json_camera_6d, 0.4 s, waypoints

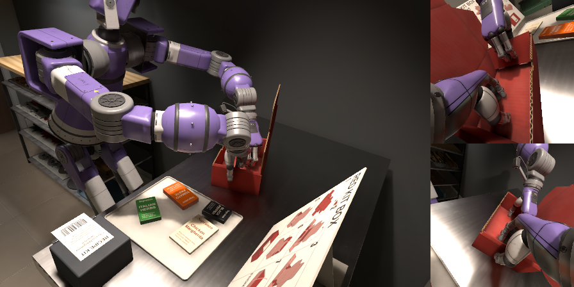R 51 94 849, -8 89 46, 29 -42 86, 28, tips 15 27 123, 23 70 125, 6 71 124, -10 40 62. L 109 58 989, -8 86 50, -31 -50 81, 35, tips 14 -20 124, 23 -70 125, 6 -71 125, -10 -41 65. Base. Camera 558, 5 -86 -50
{"right": {"position": [0.051, 0.094, 0.849], "rotation": [-0.954, -0.201, 0.222, 0.289, -0.416, 0.862], "gripper": 0.028, "thumb": [0.015, 0.027, 0.123], "index": [0.023, 0.070, 0.125], "middle": [0.006, 0.071, 0.124], "ring": [-0.010, 0.040, 0.062]}, "left": {"position": [0.109, 0.058, 0.989], "rotation": [-0.947, 0.093, -0.306, -0.311, -0.498, 0.810], "gripper": 0.035, "thumb": [0.014, -0.020, 0.124], "index": [0.023, -0.070, 0.125], "middle": [0.006, -0.071, 0.125], "ring": [-0.010, -0.041, 0.065]}, "base": [0.000, 0.000, 0.000]}

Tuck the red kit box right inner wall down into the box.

{"right": {"position": [0.051, 0.098, 0.845], "rotation": [-0.954, -0.199, 0.223, 0.272, -0.269, 0.924], "gripper": 0.006, "thumb": [0.016, 0.034, 0.122], "index": [0.023, 0.062, 0.124], "middle": [0.006, 0.065, 0.123], "ring": [-0.010, 0.040, 0.062]}, "left": {"position": [0.108, 0.070, 0.998], "rotation": [-0.947, 0.092, -0.307, -0.310, -0.496, 0.811], "gripper": 0.034, "thumb": [0.015, -0.023, 0.124], "index": [0.024, -0.071, 0.125], "middle": [0.006, -0.072, 0.125], "ring": [-0.010, -0.041, 0.065]}, "base": [0.000, 0.000, 0.000]}
